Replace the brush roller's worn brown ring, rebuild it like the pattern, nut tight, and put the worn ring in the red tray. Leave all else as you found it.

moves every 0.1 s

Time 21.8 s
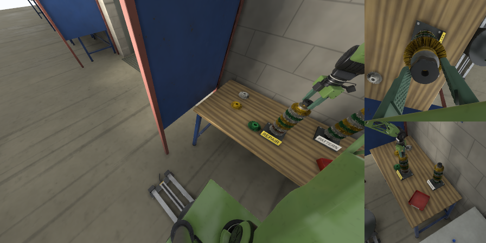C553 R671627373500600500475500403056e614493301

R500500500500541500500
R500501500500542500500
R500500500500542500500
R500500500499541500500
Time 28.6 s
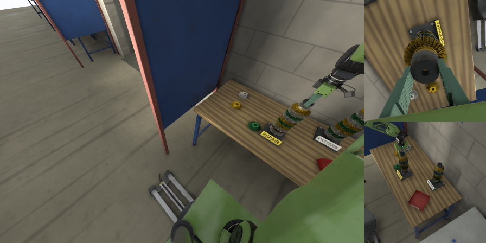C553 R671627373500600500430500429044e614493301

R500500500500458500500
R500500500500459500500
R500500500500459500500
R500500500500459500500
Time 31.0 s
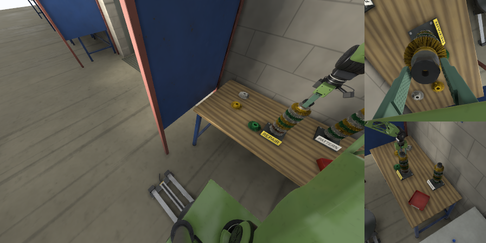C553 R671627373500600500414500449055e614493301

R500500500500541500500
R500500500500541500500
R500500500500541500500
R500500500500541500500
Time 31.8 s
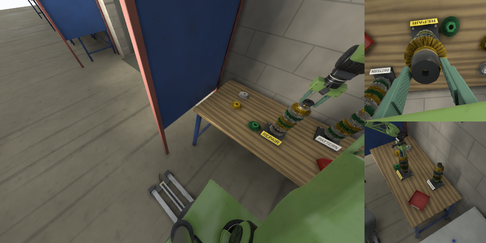C553 R671627373500600500424500565055e614493301

R500500500500541500500
R500500500500541500500
R500500500500541500500
R500500500500541500500
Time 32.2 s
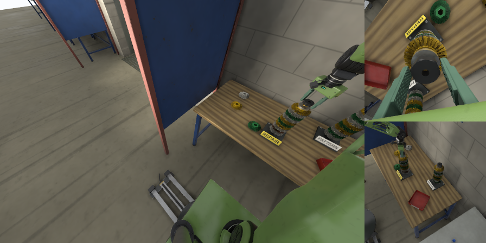C553 R671627373500600500476500597055e614493301

R500500500500541500500
R500500500500542500500
R500500500500542500500
R500500500500541500500
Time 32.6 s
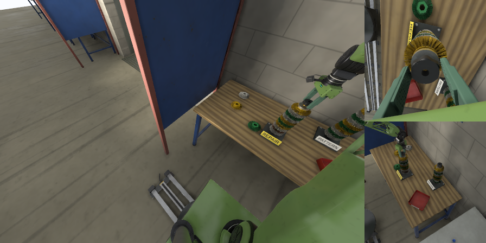C553 R671627373500600500538500593055e614493301

R500500500500541500500
R500500500500541500500
R500500500500541500500
R500500500500541500500
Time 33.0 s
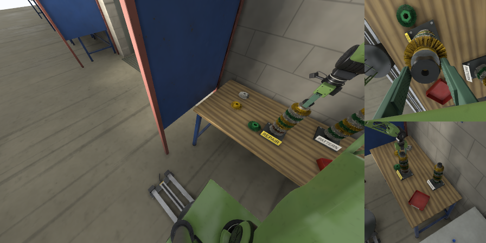C553 R671627373500600500585501553055e614493301

R500500500500541500500
R500500500500542500500
R500500500500542499500
R500500500500541499500
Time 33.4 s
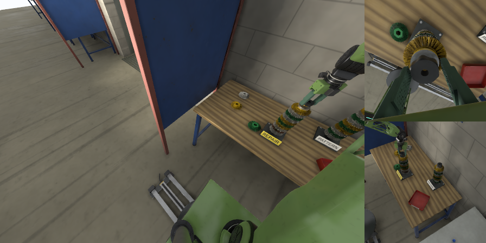C553 R671627373500600500600500493055e614493301

R500500500500541500500
R500500500500536500500
R500500500500521500500
R499500500500506500479
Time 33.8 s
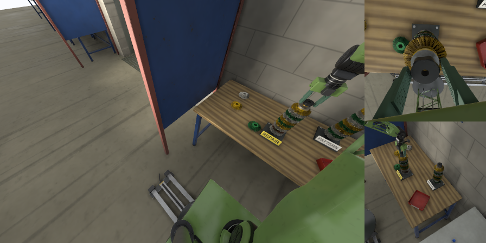C553 R671627373500600500588500453055e614493301

R500500500
hold
R500500500500500500500
hold
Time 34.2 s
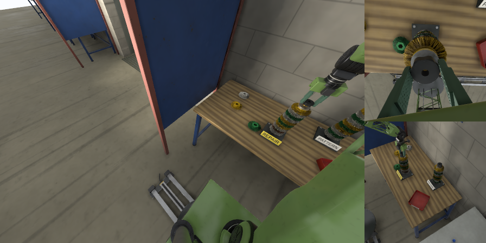C553 R671627373500600500589500454046e614493301

hold
R500499500500495500500
R500499500500479500500
R500499500500465500500
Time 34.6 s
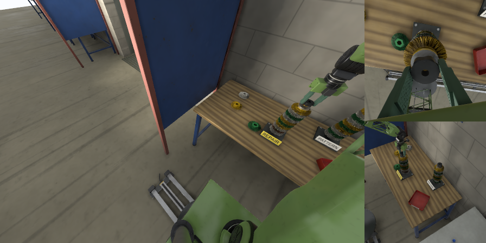C553 R671627373500600500596500473046e614493301

R500499500500459500500
R500499500500459500500
R500499500500459500500
R500499500500459500500
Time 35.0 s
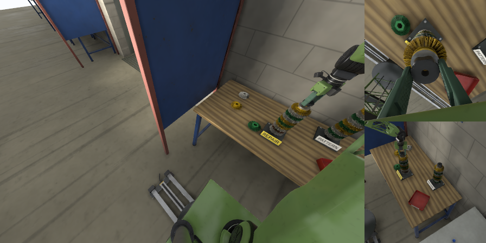C553 R671627373500600500594500534046e614493301

R500499500500458500500
R500499500500458500500
R500499500500459500500
R500499500500459500500
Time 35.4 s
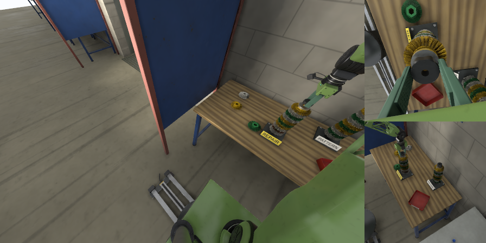C553 R671627373500600500556500583046e614493301

R500499500500459500500
R500499500500459500500
R500499500500458500500
R500499500500458500500
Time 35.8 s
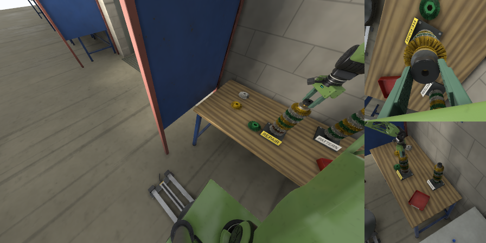C553 R671627373500600500497500600046e614493301

R500499500500459500500
R500499500500459500500
R500499499500458500500
R500499499500458500500
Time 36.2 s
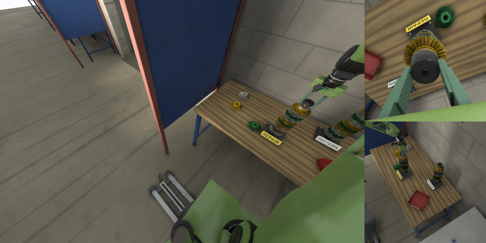C553 R671627373500600500439500579046e614493301

R500499499499459500500
R500499499500459500500
R500499499500459500500
R500499499499458500500
